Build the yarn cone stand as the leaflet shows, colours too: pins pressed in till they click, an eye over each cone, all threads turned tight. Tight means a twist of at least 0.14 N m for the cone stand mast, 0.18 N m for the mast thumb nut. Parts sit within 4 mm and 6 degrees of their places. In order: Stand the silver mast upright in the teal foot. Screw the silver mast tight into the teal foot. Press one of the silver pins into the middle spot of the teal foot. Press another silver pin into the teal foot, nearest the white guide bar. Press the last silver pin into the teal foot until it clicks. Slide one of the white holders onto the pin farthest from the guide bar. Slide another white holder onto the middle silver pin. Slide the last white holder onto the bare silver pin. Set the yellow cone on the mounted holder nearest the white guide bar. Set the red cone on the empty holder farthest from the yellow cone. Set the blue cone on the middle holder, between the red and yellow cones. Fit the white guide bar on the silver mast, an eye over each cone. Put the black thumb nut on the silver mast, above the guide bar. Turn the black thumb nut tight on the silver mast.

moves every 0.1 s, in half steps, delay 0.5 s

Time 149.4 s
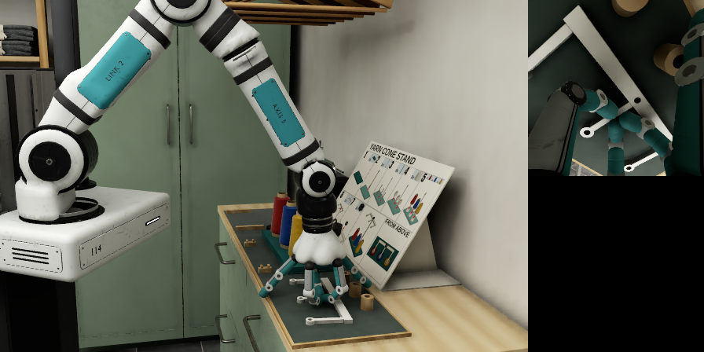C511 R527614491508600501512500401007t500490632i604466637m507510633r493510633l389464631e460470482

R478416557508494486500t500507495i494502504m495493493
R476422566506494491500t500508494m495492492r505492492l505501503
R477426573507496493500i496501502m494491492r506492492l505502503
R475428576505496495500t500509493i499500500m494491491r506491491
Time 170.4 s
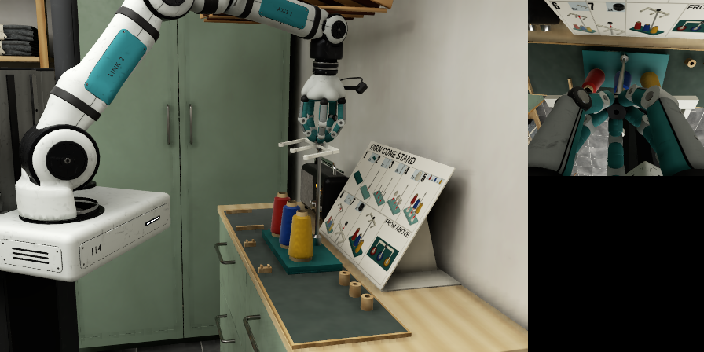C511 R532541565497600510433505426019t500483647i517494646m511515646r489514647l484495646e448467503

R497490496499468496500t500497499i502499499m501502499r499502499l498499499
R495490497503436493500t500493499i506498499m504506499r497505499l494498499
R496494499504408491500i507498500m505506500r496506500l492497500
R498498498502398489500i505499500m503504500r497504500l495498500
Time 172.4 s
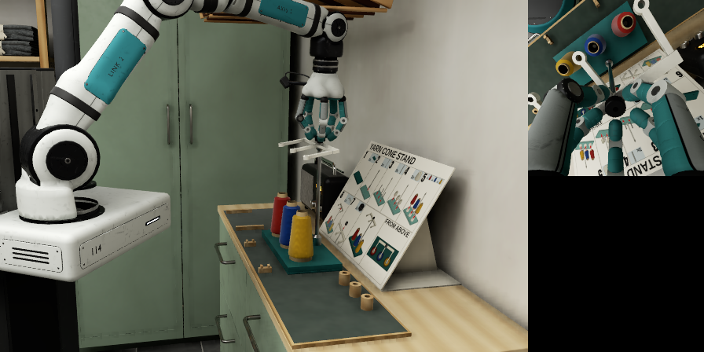C511 R531540565497599510593499536036t500474647i524492647m515521646r484520647l476492646e448467502

R498498498502396489500
R498496498502396489500
R496496499502396489500
R496498499502396489500
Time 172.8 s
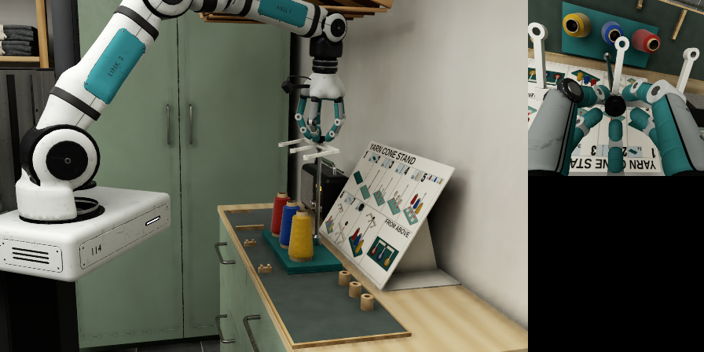C511 R531540565498599510539491592036t500474647i524492647m515521646r484520647l476492646e448466502

R498498498504396489500
R498498498504396489500
R497498496502396487500
R498498498502394487500
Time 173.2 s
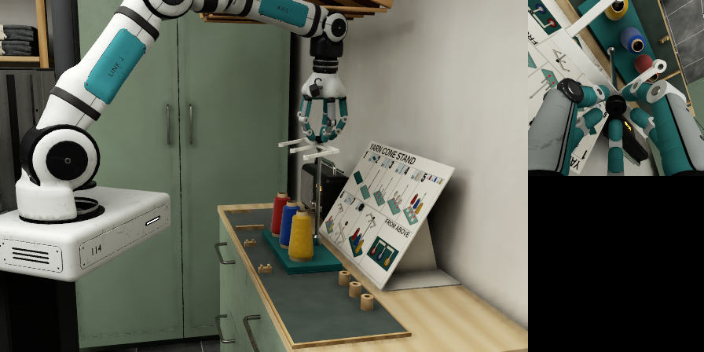C511 R532539565497599510461490591036t500474647i524492647m515521646r484520647l476492646e448467502

R496498499502400489500
R496500499502424491500
R498502498501452496500
R498500498502478498500
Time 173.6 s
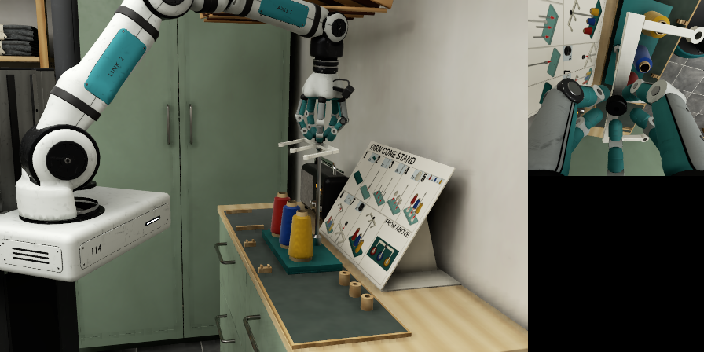C511 R531540564497599510407494536036t500474647i524492647m515521646r484520647l476492646e448466502

hold
R498498498500500500500
R498498498
hold
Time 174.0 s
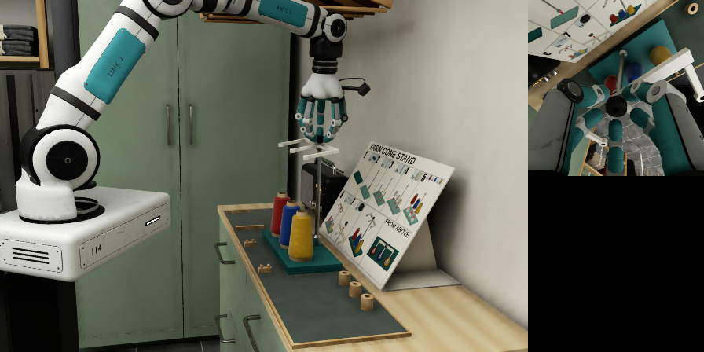C511 R531540564498599510404501472036t500474647i524492647m515521646r484520647l476492646e448466502

hold
hold
R495496497
hold
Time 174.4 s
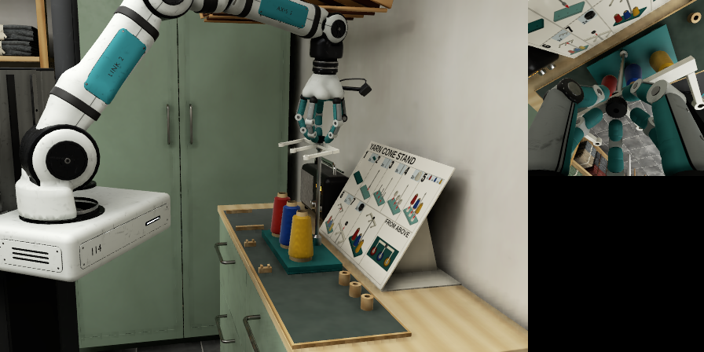C511 R532540565497599510406501466036t500474647i524492647m515521646r484520647l476492646e448466502

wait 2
R496500499500502500500t500504500i496501500m498498501r503497500l502501501
R496500499500504500500t500506500i495502500m497496501r504496500l504501501
R498498498500506500500t500506500i495502500m497496500l504501500
R498498498500508500500t500506500i494502500m496495500r503496500l506502500
R498498498500518502500t500506500i494502500m496495500r503495500l506502500
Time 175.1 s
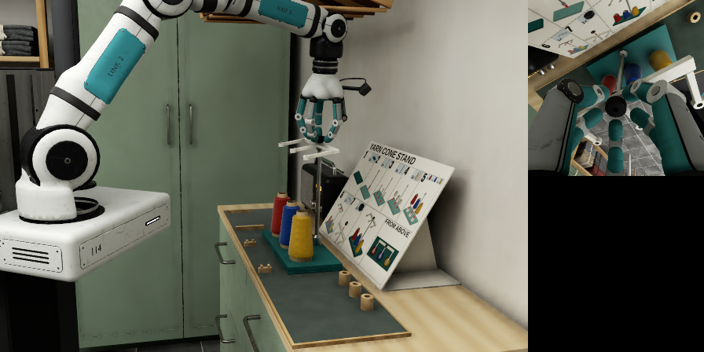C511 R531540564497599510406501466036t500474647i524492647m515521646r484520647l476492646e448466502

R496498499498534502500t500501500i494502500m497495500r503495500
R496498499499562506500t500503499i497501499m498498499r501498499l502500499
R496500499498588509500t500509495i489503494m494492494r506491494l510503494
R498500498498600511500t500515492i482506488m489486489r510486489l517505489
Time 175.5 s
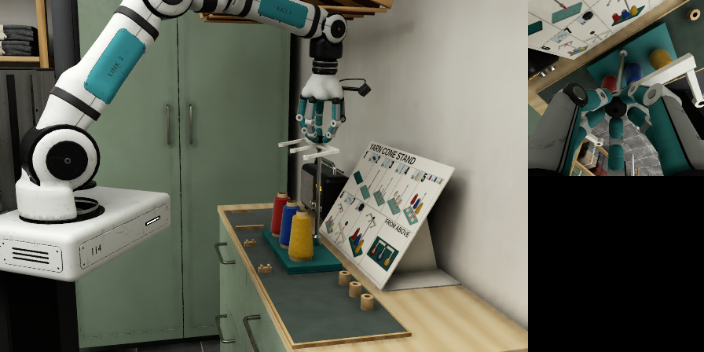C511 R531540564498599510405501470026t500480647i520494647m513518647r488517647l479493647e448466502

R498498498498604511500t500518490i477508485m487482486r513481486l522507486
R496498499498604511500l521506487
R496496499498604511500t500516491i478506486l520506488
R496496499498604511500
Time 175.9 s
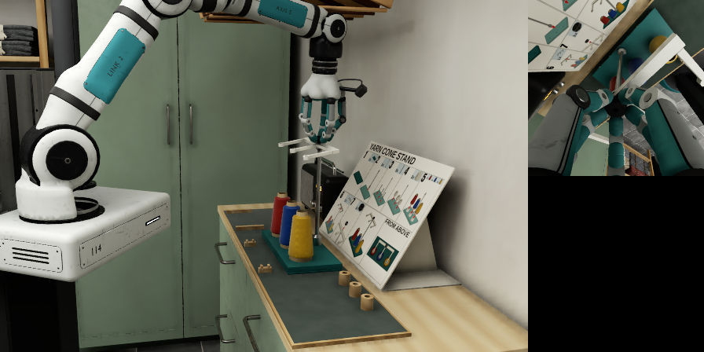C511 R531540564498599510400497506022t500481648i518494648m511515648r489516648l482494648e447466502

R496496499498602511500
R496496499500602510500
R496496499500604510500
R496496499498604513500
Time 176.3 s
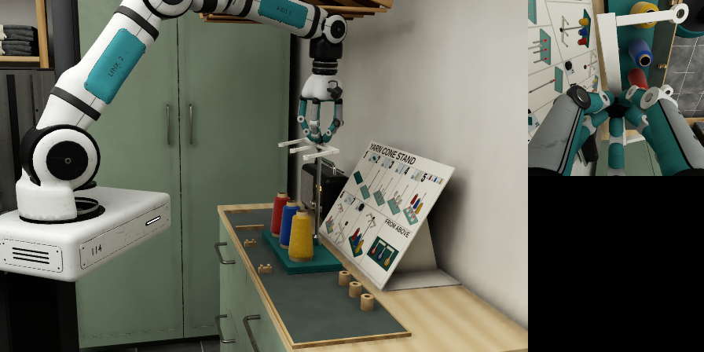C511 R531540564498599510434491575020t500483647i517495647m510515647r489515647l483495646e448466502

R496496499498604513500
R498496498500604510500
R496496499500604510500m485482486l518505489
R496496499500604510500
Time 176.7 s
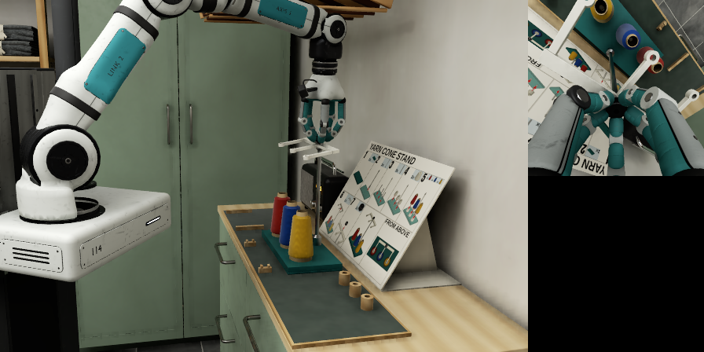C511 R531541564498599510507490599020t500483647i517495647m511515647r490515647l484495646e447466502

R498496500498602513500
R498496498500602512500
R498496498500604510500i477507485r512483488l518504490
R496496499498604511500
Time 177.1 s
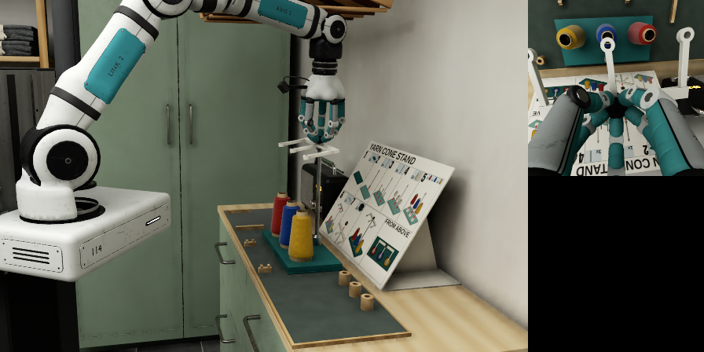C511 R531541564498600510576495565020t500483647i517495647m511514647r490515646l484495645e447466502

R496496501498604511500
R498496498500604510500
R498496498500602510500
R498496498500602510500
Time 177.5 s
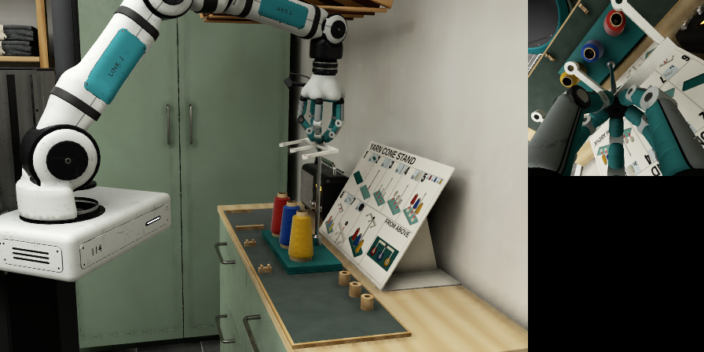C511 R531541564498599510600503492019t500483647i518494648m511514647r490514646l484495645e448466502

R496496499500604510500
R496496499500604510500
R498496498498604511500
R498496498498604511500i476507484m486484487r511484489
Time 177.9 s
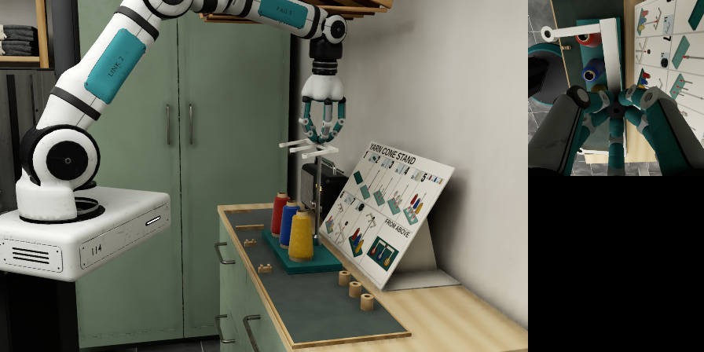C511 R531541564498600510564509424019t500482647i517494648m511514647r490514646l484495646e448466502

R496496499499598508500
R496496499499574506500
R498496498499546504500t500513493i482505489m490488491r509487492l515505492
R498496498500524502500t500504498i494502497m497496498r503496498l505502498
